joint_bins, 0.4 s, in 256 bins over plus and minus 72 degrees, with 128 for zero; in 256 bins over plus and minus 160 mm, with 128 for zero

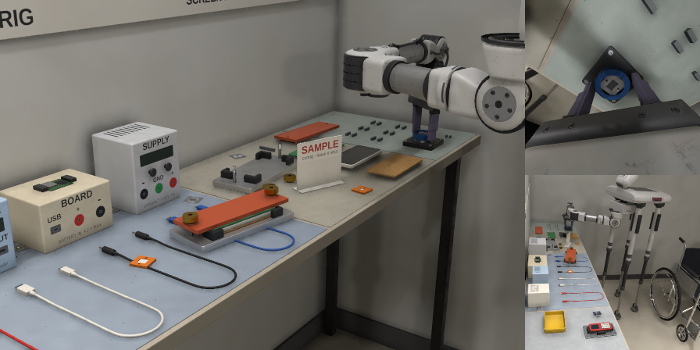R joints 31 90 90 85 -89 -91 30, 408 -554 33, 1 1 -100, 56 -83 0, 66. Torso joints 579. Base. Camera 349 1233 524, 26 -91 -33, -96 -27 -1

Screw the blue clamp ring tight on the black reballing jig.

128 128 128 128 128 128 46 153 129 128 128 128
